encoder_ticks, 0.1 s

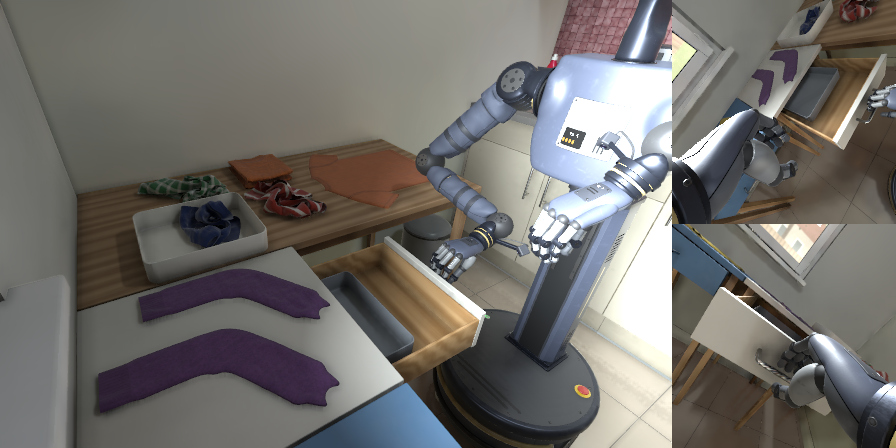R joints 23 36 -94 115 -50 -86 101, 381 -92 49, 55 -1 -84, 84 -1 55, 24, tips 15 27 124, 21 66 125, 4 67 125, -13 67 121, -27 69 110. L joints 78 60 -73 137 64 -73 48, 426 145 314, 0 0 -100, -87 49 0, 31, tips 15 -24 124, 21 -70 125, 4 -70 125, -12 -71 122, -27 -73 109. Torso joints 670. Base. Camera 1033 387 677, -46 -72 -52, -85 52 2
2308,2461,975,3360,1481,1067,3197,24,15,27,124,21,66,125,4,67,125,-13,67,121,-27,69,110,2936,2732,1218,3605,2772,1214,2598,31,15,-24,124,21,-70,125,4,-70,125,-12,-71,122,-27,-73,109,670,0,0,2048

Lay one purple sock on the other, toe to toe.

2328,2479,981,3444,1539,1035,3141,24,15,28,124,21,67,125,4,67,125,-13,68,121,-27,69,110,2936,2732,1218,3604,2771,1215,2598,31,15,-23,124,21,-71,125,4,-70,125,-12,-71,122,-27,-73,109,671,0,0,2048
